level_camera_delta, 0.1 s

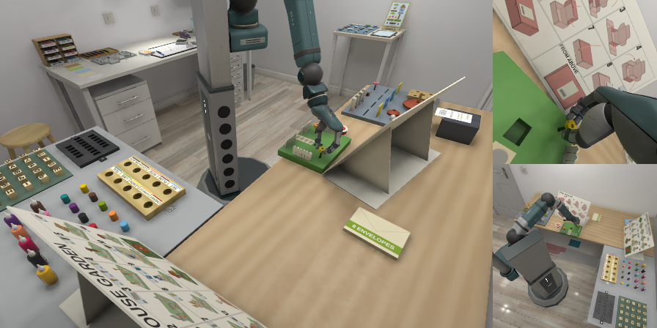R 245 494 708, -19 97 -18, 69 0 -73, 16, tips 15 29 124, 24 59 125, 6 62 126. Base. Camera 1357, -1 62 79, 100 2 0

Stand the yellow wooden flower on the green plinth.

R500500500502505497485t500507498i500499500m500496499 B500500500
